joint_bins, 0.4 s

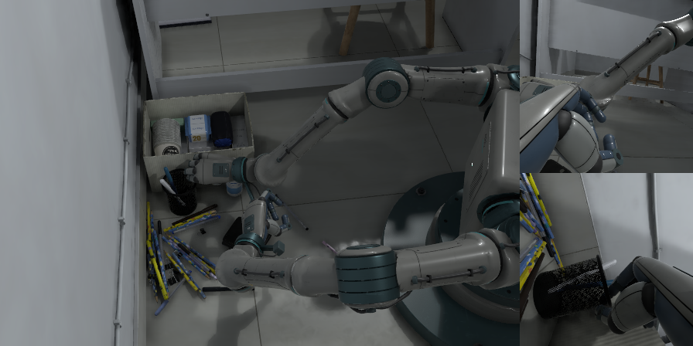R joints 99 -12 21 58 10 46 -82, 771 12 89, 69 -30 -66, 69 55 47, 0, tips 15 40 122, 17 56 121, 6 35 81, -9 30 73, -18 32 66. L joints 110 35 25 81 63 -80 -61, 506 89 152, -49 -69 -54, -60 71 -37, 7, tips 18 -29 104, 18 -66 105, 7 -36 86, -9 -31 78, -18 -33 70. Torso joints 20. Camera 342 805 1190, 19 -60 -78, -96 -30 0

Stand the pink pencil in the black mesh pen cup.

129 128 128 129 128 128 128 0 128 128 128 128 128 128 128 128 128 128 128 128 128 128 128 141 118 116 147 103 132 88 17 128 128 128 128 128 128 128 128 128 128 128 128 128 128 128 127
